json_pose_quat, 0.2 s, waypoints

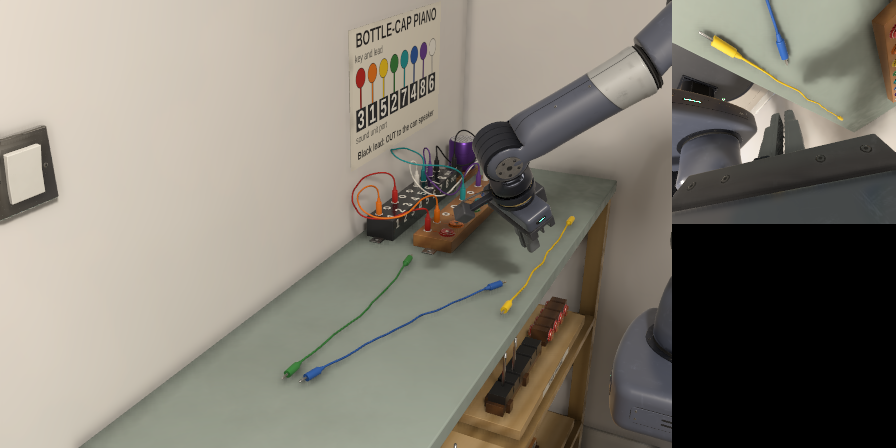R 339 29 918, -10 -53 -85, 84 -50 21, 6. Base. Camera 30 1211 1467, 46 -80 -40, -87 -49 -2
{"arm": {"position": [0.339, 0.029, 0.918], "rotation": [0.217, 0.848, 0.451, -0.174], "gripper": 0.006}, "base": [0.000, 0.000, 0.000]}

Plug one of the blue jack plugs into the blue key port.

{"arm": {"position": [0.407, 0.072, 0.883], "rotation": [0.218, 0.788, 0.458, -0.348], "gripper": 0.021}}
